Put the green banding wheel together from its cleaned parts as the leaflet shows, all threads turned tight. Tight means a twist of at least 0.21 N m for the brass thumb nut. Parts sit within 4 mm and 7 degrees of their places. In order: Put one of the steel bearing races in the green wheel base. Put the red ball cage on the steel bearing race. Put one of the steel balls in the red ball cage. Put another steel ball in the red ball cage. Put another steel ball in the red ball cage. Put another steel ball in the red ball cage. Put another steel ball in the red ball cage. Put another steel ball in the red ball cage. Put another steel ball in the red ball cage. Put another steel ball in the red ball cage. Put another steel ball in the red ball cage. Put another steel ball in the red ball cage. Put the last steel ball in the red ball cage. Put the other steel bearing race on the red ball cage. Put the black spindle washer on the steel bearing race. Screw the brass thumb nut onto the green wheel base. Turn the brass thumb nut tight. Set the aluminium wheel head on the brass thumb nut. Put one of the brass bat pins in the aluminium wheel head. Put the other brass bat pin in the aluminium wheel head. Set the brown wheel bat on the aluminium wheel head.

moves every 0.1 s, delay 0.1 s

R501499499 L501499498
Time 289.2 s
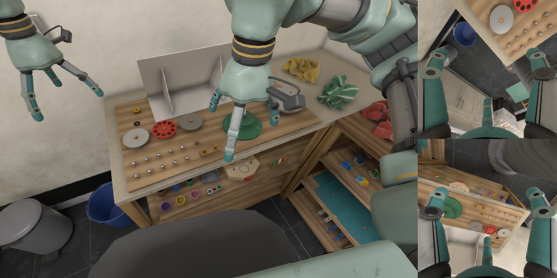C550 R516570319500600500402500479142t500418647i571541647m429541647e582531330 L406573348500600500598500521142t500582647i571459647m429459647e385517280 E488550

L501499495
L503498490
L505498479
L507498466
L509499455
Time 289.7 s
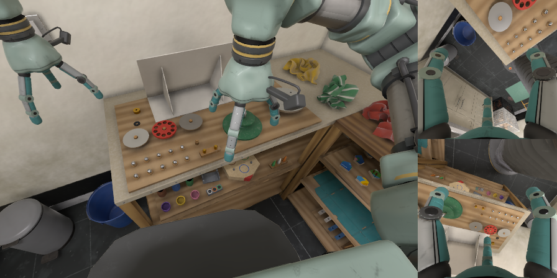C550 R516570319500600500402500479142t500418647i571541647m429541647e582531330 L407573344500600500598500521142t500582647i571459647m429459647e383517278 E488550

L510499451
R500499498 L509498456
L507499467
L505499481
L503499491
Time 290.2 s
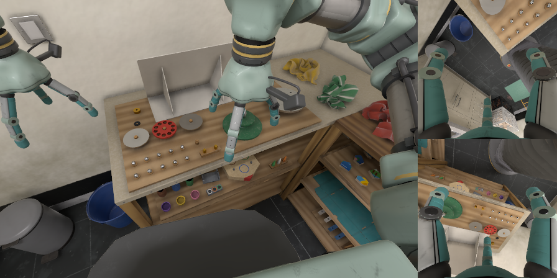C550 R516570319500600500402500479142t500418647i571541647m429541647e582531330 L410573327500600501598500521142t500582647i571459647m429459647e375517267 E488550

hold
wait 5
L501498498
hold
hold
hold
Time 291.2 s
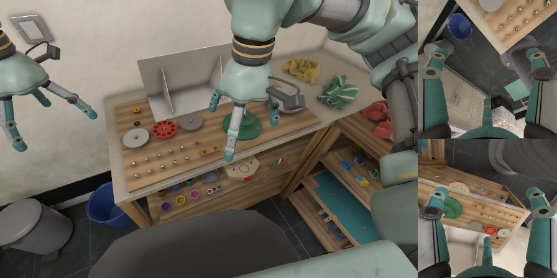C550 R516570319500600500402500479142t500418647i571541647m429541647e582531330 L410573326500600500598500521142t500582647i571459647m429459647e374517265 E488550

hold
R501504499e500506500 L501503499e502505503
R501512499e500514500 L501511499e502513503
R501523499e500524500 L501522499e501523503
R501530499e500530501 L501530499e500530503
R501530499e500530501 L501530499e500530503
R501526499e500527500 L501526499e501527503
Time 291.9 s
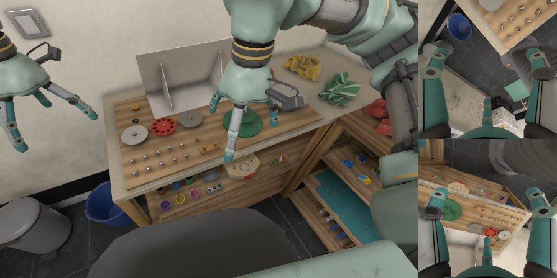C550 R516571319500600500402500479142t500418647i571541647m429541647e582532330 L410574326500600500598500521142t500582647i571459647m429459647e374517266 E488550

R500524498e500525500 L501524499e501525502
R500523498e500525500 L501523498e502525502
R501522498e500525500 L501522498e502526502
R501517499e500522499 L501517499e503523502
R501510499
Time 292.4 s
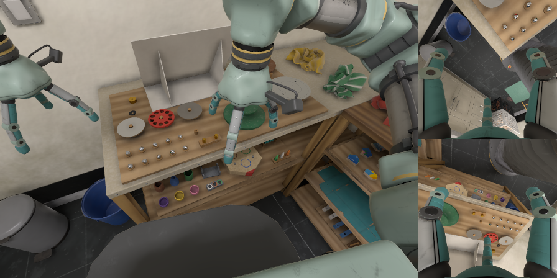C550 R516572319500600500402500479142t500418647i571541647m429541647e582533330 L411574326500600500598500521142t500582647i571459647m429459647e373518266 E488550

hold
hold
L501499498
hold
hold
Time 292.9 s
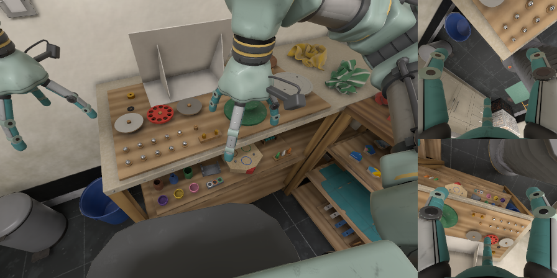C550 R516570319500600500402500479142t500418647i571541647m429541647e582531330 L411572326500600500598500521142t500582647i571459647m429459647e374516266 E488550

hold
B501496501
R501499499 B504489503
B507479505
B510470508
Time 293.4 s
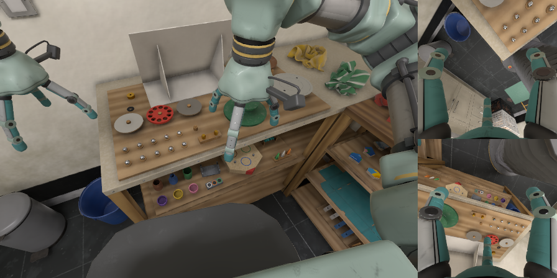C550 R516570319500600500402500479142t500418647i571541647m429541647e582532330 L411573326501600500598499521142t500582647i571459647m429459647e374517266 E488550

B513462510
B516455512
B518448513
B519442515
B521437516
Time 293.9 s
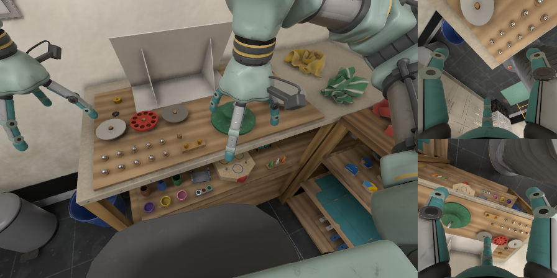C550 R516570319500600500402500479142t500418647i571541647m429541647e581532328 L411573326500600500598500521142t500582647i571459647m429459647e372517265 E488550

B523433517
B524430518
B525428518
B525427519
L500499499 B525427519
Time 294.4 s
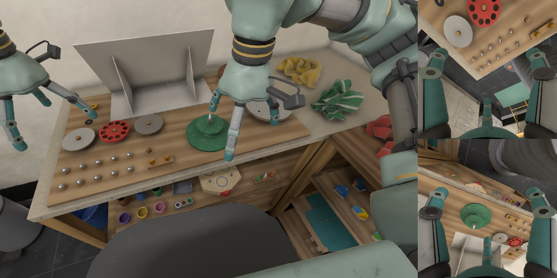C550 R516570319500600500402500479142t500418647i571541647m429541647e579531328 L411572326500600500598500521142t500582647i571459647m429459647e371517265 E488550

B525429519
B524432517
B522435516
B520440515
B519445514
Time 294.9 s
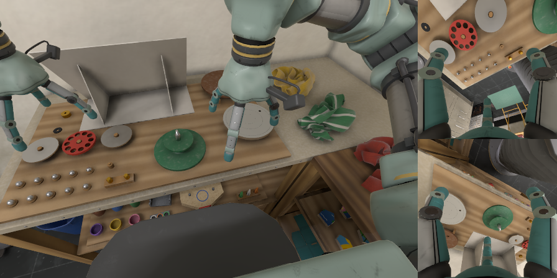C550 R516570319500600500402500479142t500418647i571541647m429541647e581531330 L410572326500600500598500521142t500582647i571459647m429459647e373517265 E488550

B517452513
B514458511
B511467509
B509475506
B506484504
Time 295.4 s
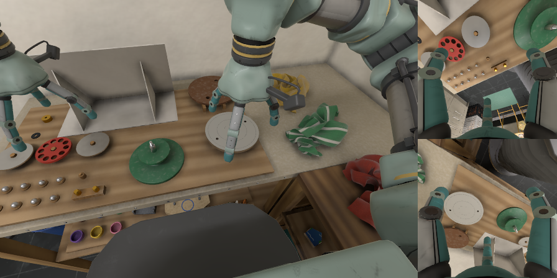C550 R515570319500600500402499479142t500418647i571541647m429541647e580531329 L410572325500600500598500521142t500582647i571459647m429459647e372517264 E488550

B503492502
hold
hold
hold
hold
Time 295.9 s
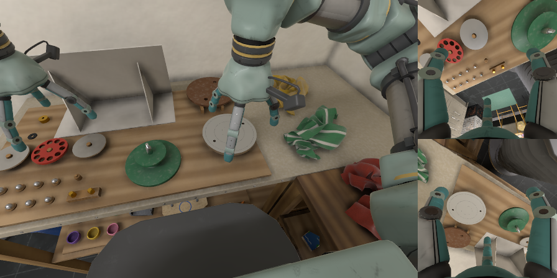C550 R516570319500600500402500479142t500418647i571541647m429541647e582531330 L411572326500600500598500521142t500582647i571459647m429459647e374517265 E488550

hold
E501500
E516500
E542501
E568502
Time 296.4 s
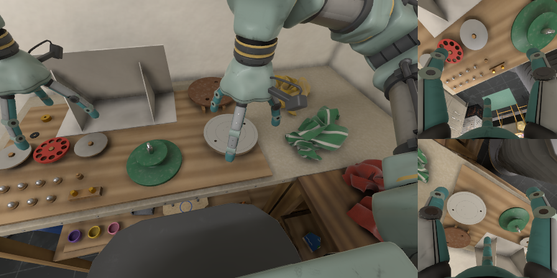C550 R520570318500600500401500484142t500418647i571541647m429541647e586531326 L415572330500600500599500516142t500582647i571459647m429459647e376517271 E491550

E578502
E564502
hold
hold
hold
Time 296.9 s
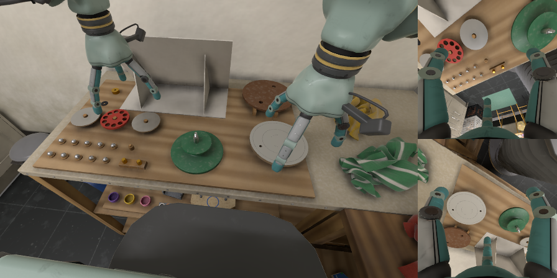C550 R544570309500600500401500512142t500418647i571541647m429541647e610531298 L446572350500600500599500488142t500582647i571459647m429459647e392516305 E507550

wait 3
R501499498t500501500i499500500m501500500 L500499499t500499500i499500500m501500500
R507500496t500509500i492496500m508496500 L500504503500496500500t500491500i492505500m508505500
R516502493t500512500i490494500m510494500 L500511508500492500500t500488500i490506500m510506500
R532505488t500511500i491494500m509494500 L499522515500485500500t500489500i490506500m510506500
R546508483t500508499i491495499m509495499 L499530521500481500500t500492500i492505500m508505500
